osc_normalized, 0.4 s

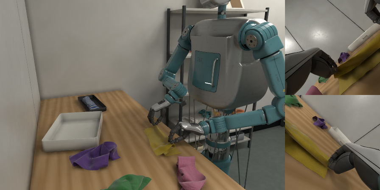R 368 -81 43, 17 -3 -98, 97 -17 17, 0, tips 16 44 122, 20 58 125, 4 58 124. L 398 152 54, 70 -12 -71, -70 12 -71, 0, tips 16 -44 123, 22 -56 125, 5 -52 123. Base. Camera 849 914 532, -36 -89 -29, -92 38 -2

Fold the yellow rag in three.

[-0.032, 0.005, -0.065, 0.000, 0.000, 0.000, 0.99, 0.000, 0.000, 0.000, 0.000, 0.000, 0.000, 0.000, 0.000, 0.000, -0.102, 0.015, -0.109, 0.000, 0.000, 0.000, 1.00, 0.000, 0.000, 0.000, 0.000, 0.000, 0.000, 0.000, 0.000, 0.000, 0.000, 0.000, 0.000]
